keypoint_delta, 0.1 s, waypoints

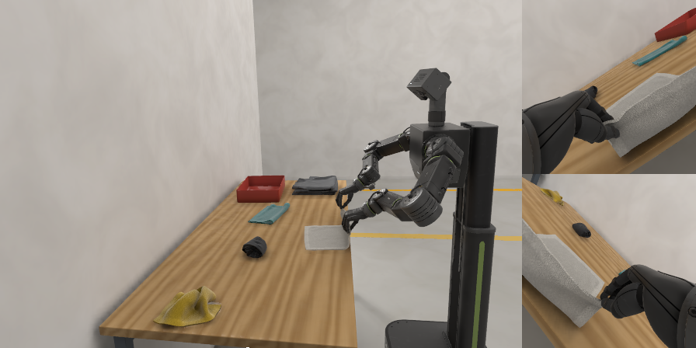R 358 576 1733, -26 97 -4, -97 -26 -3, 0, tips 13 39 102, 19 47 106, 4 46 104, -11 41 103, -23 43 92. L 330 588 1486, -20 94 26, 95 25 -20, 0, tips 13 -32 106, 17 -44 106, 3 -43 106, -11 -39 102, -23 -40 92. Base. Camera 676, -1 22 98, 100 6 0

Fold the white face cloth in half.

R458486502535504502525508501t501509496i498492496m499499500l500501500 L464488505533504491524508494t501479492i500511496m501507497r500499500l500500500 B501500500
